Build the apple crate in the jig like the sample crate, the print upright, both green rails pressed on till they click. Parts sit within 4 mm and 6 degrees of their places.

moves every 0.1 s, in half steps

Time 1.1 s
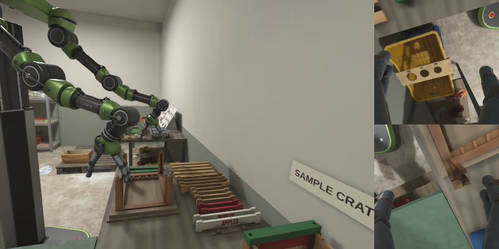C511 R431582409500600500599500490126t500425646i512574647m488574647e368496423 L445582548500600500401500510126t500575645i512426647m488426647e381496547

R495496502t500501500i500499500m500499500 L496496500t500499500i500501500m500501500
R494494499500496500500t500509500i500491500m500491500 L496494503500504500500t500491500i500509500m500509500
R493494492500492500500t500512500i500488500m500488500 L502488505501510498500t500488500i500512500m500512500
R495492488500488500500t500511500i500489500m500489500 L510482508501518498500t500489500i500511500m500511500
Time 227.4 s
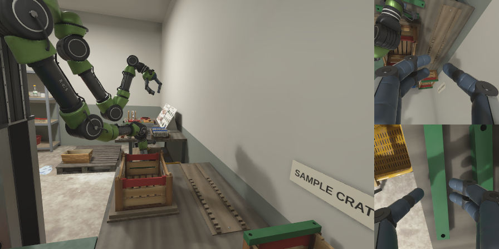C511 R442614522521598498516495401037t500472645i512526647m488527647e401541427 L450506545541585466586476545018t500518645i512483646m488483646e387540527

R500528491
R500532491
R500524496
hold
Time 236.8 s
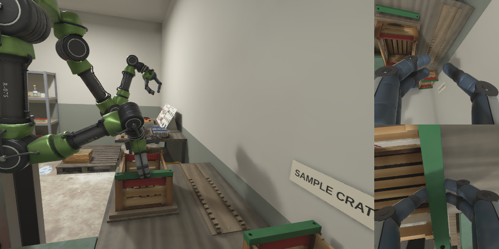C511 R463581416523597497524491403019t500481644i512518646m488517646e375553381 L450506545541585467586476545018t500518645i512483646m488483646e387540527

R499516497
R499518497
R499524497
R499526497
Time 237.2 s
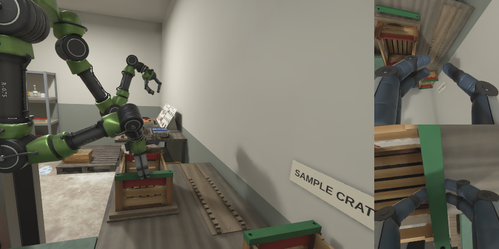C511 R463582416523597497523492403019t500481644i512517646m488517646e374553381 L449505545541585467586476545018t500518645i512483646m488483646e387540527

R499528497t500535479i500470486m500470486
R499530497
hold
hold
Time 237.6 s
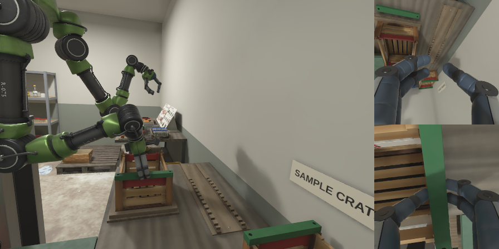C511 R463582417524597497523491403018t500483642i512519646m488519646e374552381 L449506545541585466586476545018t500518645i512483646m488483646e387540527

hold
hold
R500516496
R500508496
R500500496
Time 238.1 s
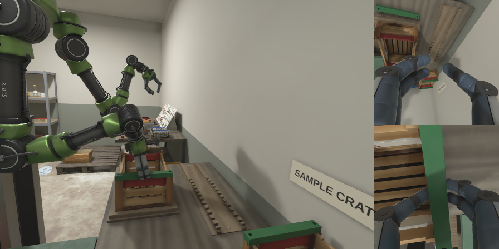C511 R463582417524597497523491403019t500483642i512519646m488519646e374553381 L449506545541585466586476545018t500518645i512483646m488483646e387540527

R500494496
R500494496
hold
hold
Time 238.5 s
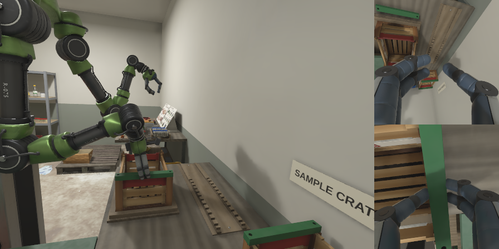C511 R463582417523597497524491403019t500483642i512519646m488519646e375553381 L450506545541585466586476545018t500518645i512483646m488483646e387540527

hold
hold
R499498497
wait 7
Rt500532482i500470486m500470486
Rt500517493i500485495m500485495
R497496496t500499500i500500501m500500501
R498496495t500499500i500501500m500501500
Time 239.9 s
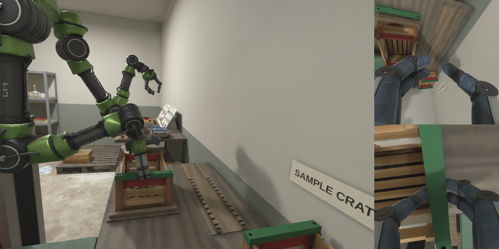C511 R463582416523597497523491403021t500482643i512520647m488520647e375553381 L450505545541585467586476545018t500518645i512483646m488483646e387540527

Rt500498500i500503500m500503500
R499498497t500498499i500504499m500504499
Rt500495501i500506500m500507500
Rt500492502i500505500
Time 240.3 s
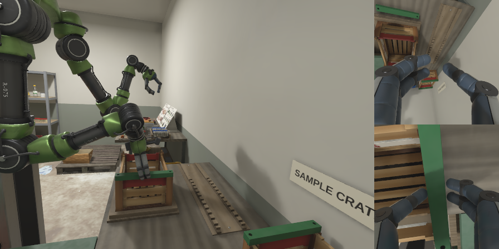C511 R463581416523597497524491403029t500478643i512523647m488523647e375553381 L450506545541585467586476545018t500518645i512483646m488483646e387540527

hold
Rt500497501i500502500
hold
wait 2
R498490499
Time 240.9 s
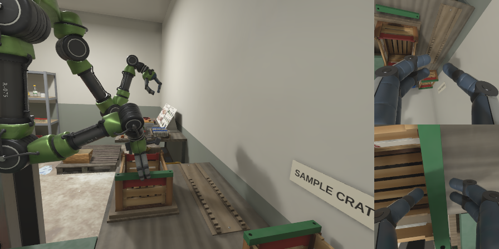C511 R463581416523597497524492403038t500472645i512527647m488527647e375553381 L450506545541585467586476545018t500518645i512483646m488483646e387540527

R498476499
R496464507499500502500
R494458519498500504500
R488462546496500507500
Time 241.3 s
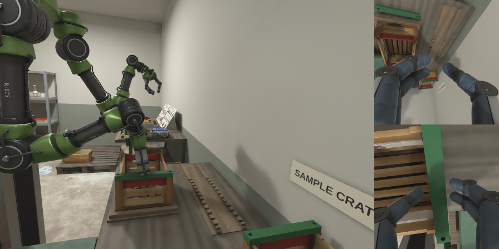C511 R463577417522598496524491403038t500472645i512527647m488527647e377553382 L450505545541585467586476545018t500518645i512483646m488483646e387540527

R483470577496498507500
R477482604498496508500
R474490618499496506500
R471498623501496507500
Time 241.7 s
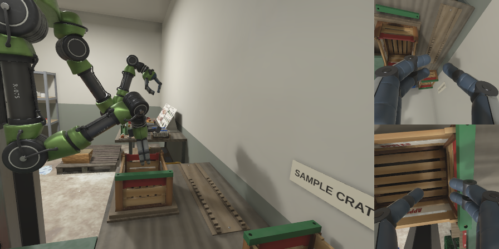C511 R459573433518598494525490404038t500472645i512527647m488527647e384553384 L450506545541585467586476545018t500518645i512483646m488483646e387540527

R470502625501498507500
R470504625502498508500
R469506627
R469508627502498505500
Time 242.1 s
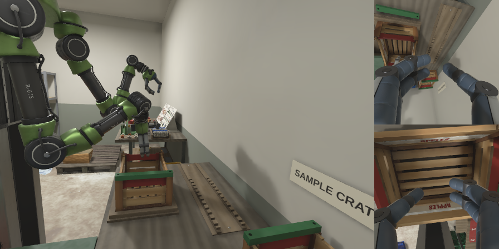C511 R454573455514599494527491404038t500472645i512527647m488527647e392553390 L450506545541585467586476545018t500518645i512483646m488483646e387540527

R469508627502498505500
R470510625501500507500
R468514624501500507500
R470522621501500507500
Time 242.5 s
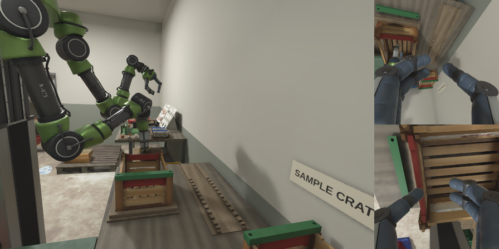C511 R449575478510599494528491404038t500472645i512527647m488527647e398550401 L450506545541585467586476545018t500518645i512483646m488483646e387540527

R469532618502500505500
R472552608502502505500
R474574593502502505500
R480594573502502505500
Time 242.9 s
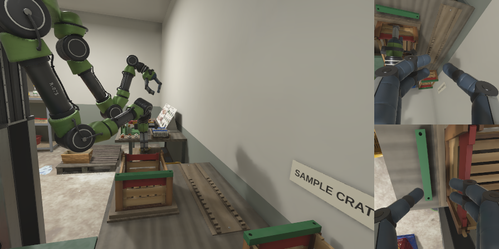C511 R443584497506600493527491404038t500472645i512527647m488527647e401547412 L450506545541585467586476545018t500518645i512483646m488483646e387540527

R484610558503502506500
R488614542
R492610527503502504500
R495594513503502504500
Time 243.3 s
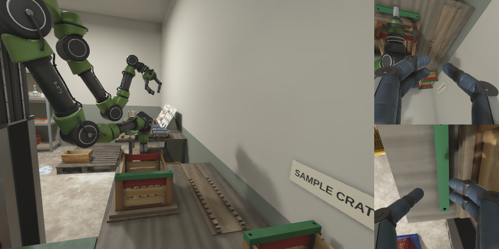C511 R441603507503600493527493404038t500472645i512527647m488527647e402545417 L450506545541585467586476545018t500518645i512483646m488483646e387540527

R495574504
R498548499
R499524497
hold
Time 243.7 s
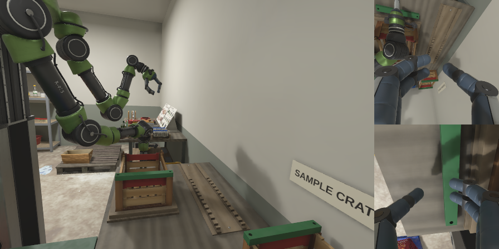C511 R440613508501600494526494404038t500472645i512527647m488527647e403544419 L450506545541585467586476545018t500518645i512483646m488483646e387540527

hold
hold
R501508498500502500500
R501516498
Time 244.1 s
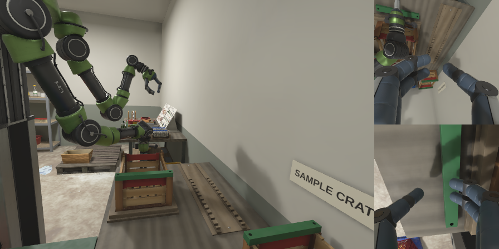C511 R441614508501600494525494403038t500472645i512527647m488527647e403544419 L450506545541585466586476545018t500518645i512483646m488483646e387540527

R501518498
R498514499
R496508511
R491506525
